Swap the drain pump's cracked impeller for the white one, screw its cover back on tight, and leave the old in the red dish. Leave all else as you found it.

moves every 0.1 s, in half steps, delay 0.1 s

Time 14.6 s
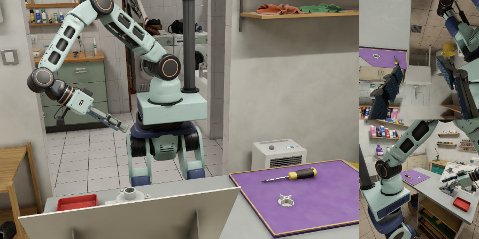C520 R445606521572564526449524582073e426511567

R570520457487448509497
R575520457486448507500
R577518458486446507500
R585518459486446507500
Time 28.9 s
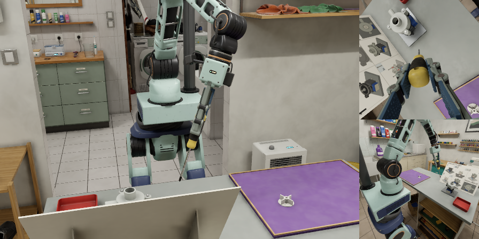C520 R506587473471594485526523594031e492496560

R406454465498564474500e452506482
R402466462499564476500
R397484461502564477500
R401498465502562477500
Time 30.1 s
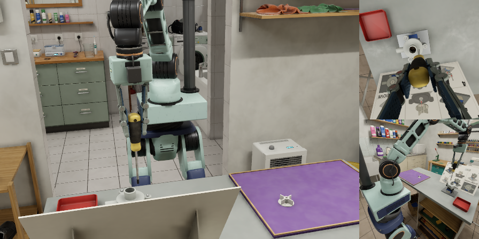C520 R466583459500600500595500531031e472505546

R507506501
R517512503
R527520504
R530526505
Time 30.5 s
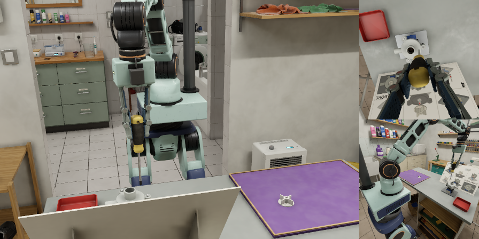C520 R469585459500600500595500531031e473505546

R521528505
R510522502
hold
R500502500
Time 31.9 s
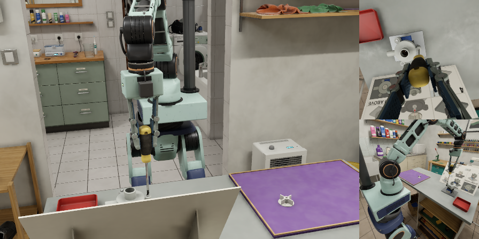C520 R472592460500600500595500531031e475505546

R500506500
R500508500
R500500500
hold
hold
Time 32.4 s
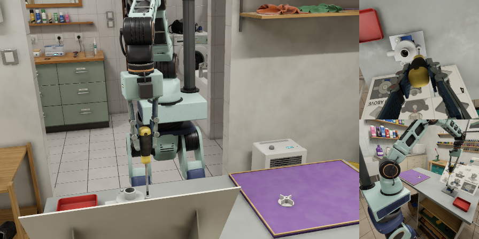C520 R472593460500600500595500531031e475505546

hold
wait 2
R501502502
R501506502500492500500
R501506502502456499500
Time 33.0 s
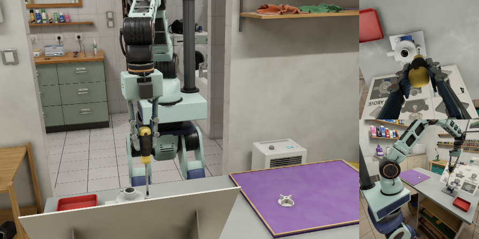C520 R472593460500600500595500532031e475505546

R501506502502416499500
R501506502501398497500
R501506502501394497500
R501506502502394499500
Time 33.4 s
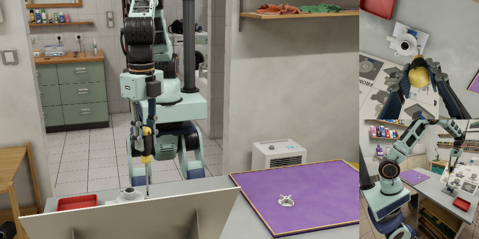C520 R473593460500600500559501580031e472505546

R501506502502394499500e470504499
R499506503501394497500
R498506501501394497500
R498506501501394497500
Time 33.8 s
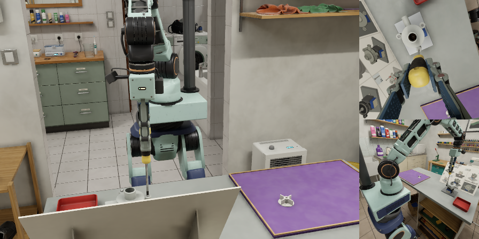C520 R473593461500600500484500599031e467505546

R500506500502394499500
R500506500502394499500
R498506501501392497500e470510499
R498506501501392497500
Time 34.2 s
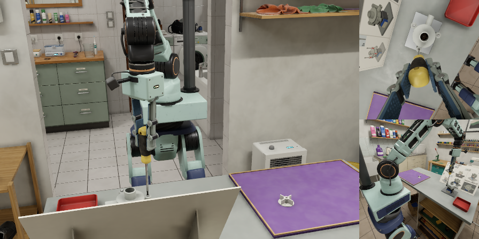C520 R473593461499600500418499557031e463506546

R498506501501396497500
R500506500501394497500
R500506500501392497500e469514496
R500506500501394497500
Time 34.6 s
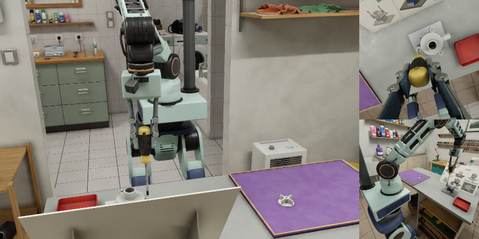C520 R472593461499600500402499482031e458508546

R499506498501396497500
R499504498501394497500
R501504497501394497500e470518495
R502504499501392497500
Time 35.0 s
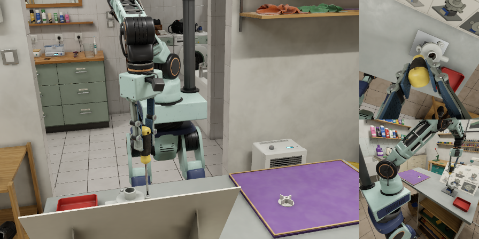C520 R472593461499600500444500417031e453511545

R502504499501394497500
R502504499501394497500
R502504499501394497500e469522496
R502504499501392497500
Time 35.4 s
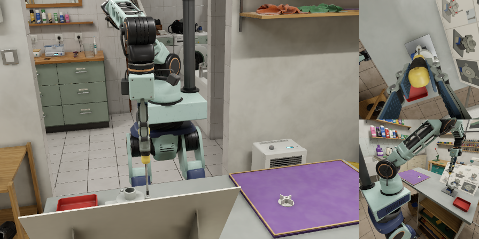C520 R472593460499600500520500402031e449514544

R500504500501400497500
R500504500501438497500
R500504500501478497500
hold
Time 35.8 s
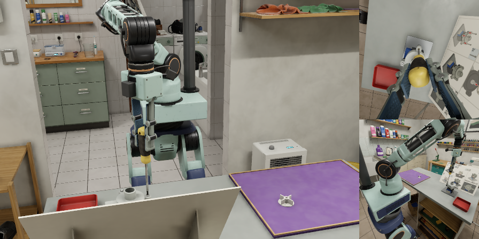C520 R472593460499600500570501428031e444517543

hold
R501496502501508497500
R501490502501524497500
R501490502499556498500
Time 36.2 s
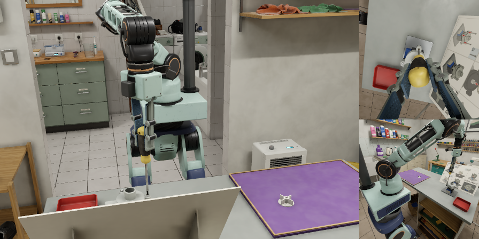C520 R472592460500600500566500425031e444517543

R498496501500586500500e514488506
R500500500500600500500
R500500500500604500500
R501498502501602502500
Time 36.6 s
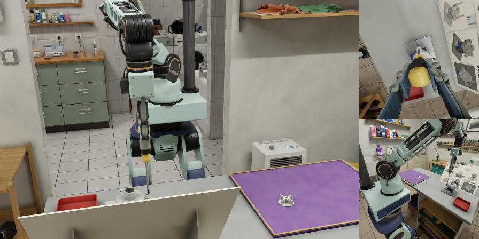C520 R472592460500600500508500400031e447515544

R499498503501602502500e518486504
R500500500500602500500
R499500503500602500500
R501500502500604500500
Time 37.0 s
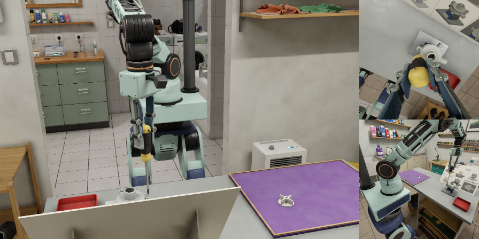C520 R472592461500600500436500424031e452511545

R503498501500604500500
R503500501500602500500
R502500499500602500500e517492503
R500500500500602500500
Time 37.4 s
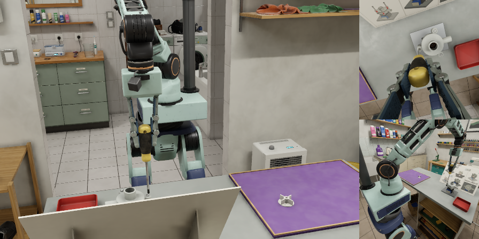C520 R472592461500600500400500492031e458508546

R500500500500602500500
R500498500500602500500
R500500500501602502500
R502500499500602500500e519496502
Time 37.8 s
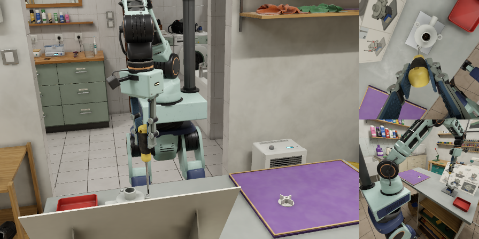C520 R472592461500600500423500564031e462506546

R502500499498604501500
R500498500498602501500
R500498500500602500500
R499500498500602500500
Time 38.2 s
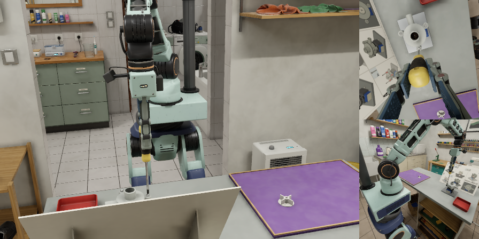C520 R473592461500600500491500600031e467505547

R501500497500604500500e516500496
R502500499500602500500
R498500501500596500500
R500506500500560500500
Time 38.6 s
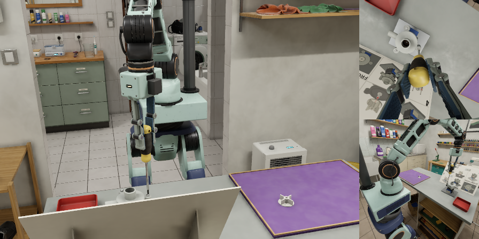C520 R473592460500600500563500577031e471505547

R500512500501512502500
R500510500501458502500
R501506502502416499500
R499506503501398497500
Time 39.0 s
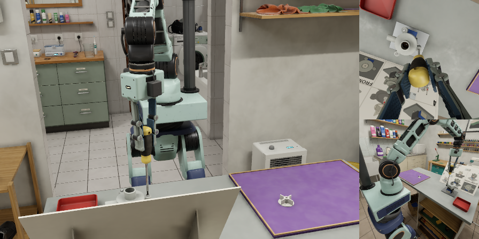C520 R473593460499600500559501580031e472505546

R498506501501392497500e469504500
R500504500502392499500
R500504500502394499500
R501504502500392500500
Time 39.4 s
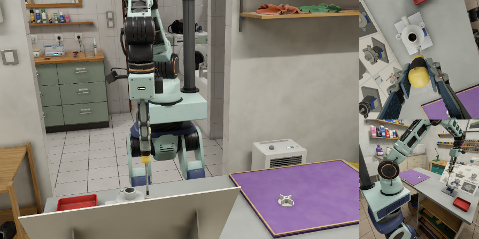C520 R473593460500600500485500599031e467505546

R499504503499392498500
R498504501501394497500e468510498
R499504498502394499500
R500504500502392499500
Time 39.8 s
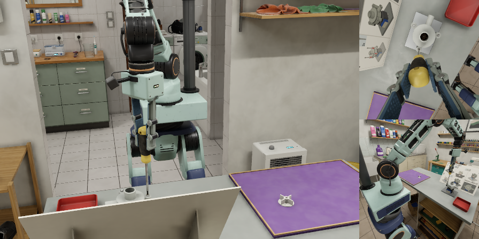C520 R472593461499600500419499558031e463506546

R500504500501392497500
R497504499501392497500
R499504498501392497500e467512497
R500504500501392497500
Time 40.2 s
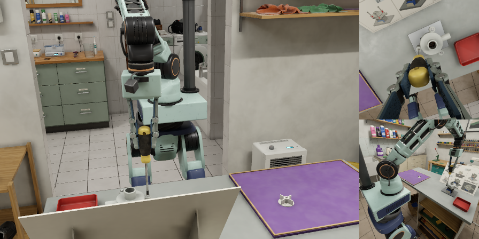C520 R472593461499600500402499483031e458508546

R500504500499392498500
R500504500501394497500
R501504497502394499500e471522492
R501504497502392499500
